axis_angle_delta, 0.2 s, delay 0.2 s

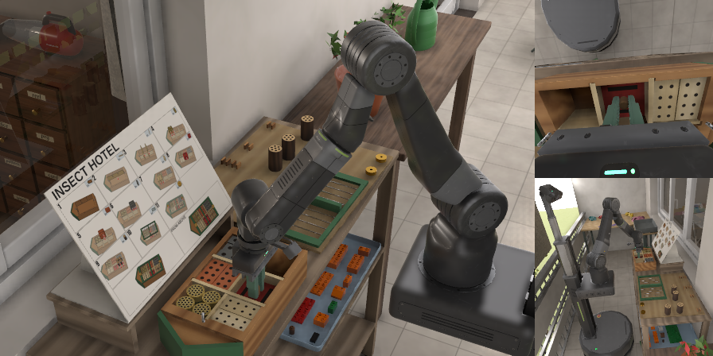R 418 266 908, 0 0 -100, 3 100 0, 15. Base. Camera -94 1282 1995, 35 -74 -58, -90 -43 0

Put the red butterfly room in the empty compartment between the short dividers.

position: 0.0 0.0 0.0; rotation: 0.68 -0.73 -0.08 0.1; gripper: 2.5
base: 0.0 0.0 0.0
